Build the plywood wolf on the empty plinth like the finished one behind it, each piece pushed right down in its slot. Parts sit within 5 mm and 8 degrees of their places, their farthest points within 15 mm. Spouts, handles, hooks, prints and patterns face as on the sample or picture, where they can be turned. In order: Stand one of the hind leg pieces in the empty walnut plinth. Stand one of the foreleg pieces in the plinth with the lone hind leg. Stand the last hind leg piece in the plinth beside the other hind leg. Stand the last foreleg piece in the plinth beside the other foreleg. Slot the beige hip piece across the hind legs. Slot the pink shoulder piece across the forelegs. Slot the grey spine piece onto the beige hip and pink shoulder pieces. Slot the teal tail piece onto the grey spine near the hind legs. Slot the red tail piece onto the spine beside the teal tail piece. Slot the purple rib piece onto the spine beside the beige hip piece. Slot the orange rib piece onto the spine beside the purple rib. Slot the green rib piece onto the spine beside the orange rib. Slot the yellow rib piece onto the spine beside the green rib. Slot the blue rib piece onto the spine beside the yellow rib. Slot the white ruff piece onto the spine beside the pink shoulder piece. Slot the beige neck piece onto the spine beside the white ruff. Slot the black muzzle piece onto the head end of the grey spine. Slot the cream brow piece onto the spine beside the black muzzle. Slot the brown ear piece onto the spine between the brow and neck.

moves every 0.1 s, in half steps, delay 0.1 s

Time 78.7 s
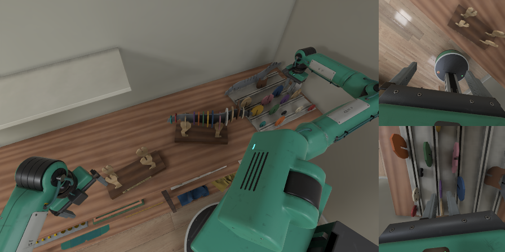C556 R636712455497600497442501582022e664639369 L418656286500600500561500579110e407621196

R591528540504502495500
R586528538504502495500
R568526530503502496500
R547522520
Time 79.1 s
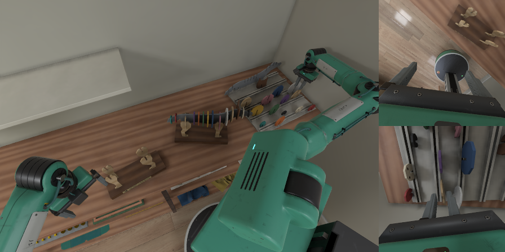C556 R656719464500600498444501583022e662642373 L418656286500600500561500579110e407621196

R525520509
R508518502
R501510497
R499502498502502499500
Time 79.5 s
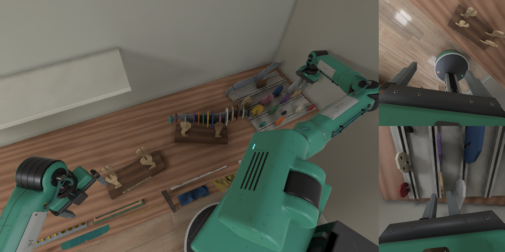C556 R661724466501600499444502583022e660643377 L418656286500600500561500579110e407621196

hold
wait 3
R498498496
R497498495
hold
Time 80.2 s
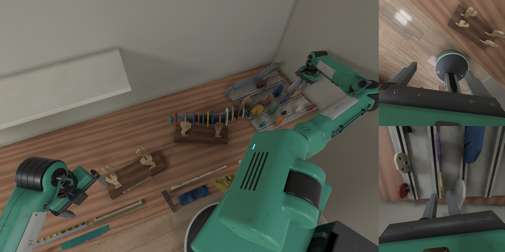C556 R660724466501600499444501583022e660643377 L418656286500600500561500579110e407621196

R500496496
hold
hold
R500512500501498502500
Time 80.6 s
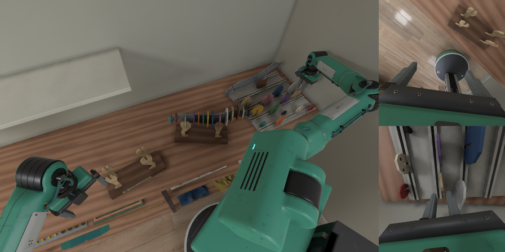C556 R660724466501600499445501583022e660643376 L418656286500600500561500579110e407621196

R499528503502498504500e496518509
R500540500
R502546499
R501540497
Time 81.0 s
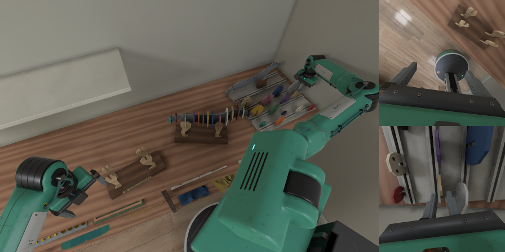C556 R660731466500600500444500583022e660646378 L418656286500600500561500579110e407621196

R499530498
R501514497
R501502497
hold
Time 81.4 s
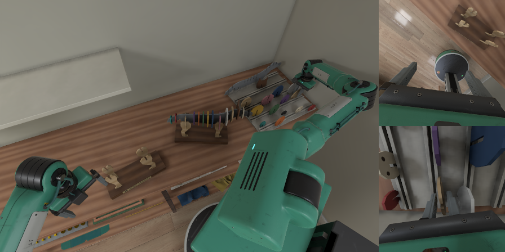C556 R660737467500600500444500583022e658647380 L418656286500600500561500579110e407621196

R499498498500500500478
hold
hold
R500496496
hold
